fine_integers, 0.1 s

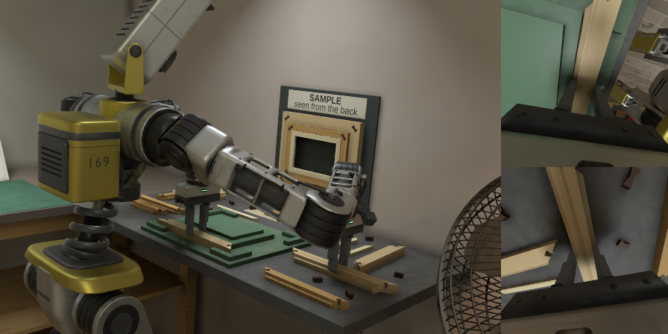R 403 -347 888, 1 0 -100, -100 -2 -1, 31. L 263 1 902, 0 -1 -100, -100 0 0, 31. Base. Camera -638 -1091 1339, 69 70 -19, 72 -69 7
40304,-34689,88784,-22411,21928,-58,3106,26275,143,90152,22177,-22197,71,3106,0,0,0

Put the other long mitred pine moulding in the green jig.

40312,-34688,88785,-22422,21916,-59,0,26280,146,90154,22179,-22196,72,4306,1,-1,0
